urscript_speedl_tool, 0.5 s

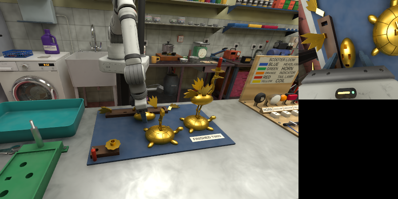R -6 367 562, 18 95 26, 10 25 -96, 70. Camera 408, 2 45 89, 100 -5 0

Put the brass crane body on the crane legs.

speedl(in_tool([0.001, 0.000, 0.013, 0.00, -0.01, 0.00]), a=5)
rq_move(186)
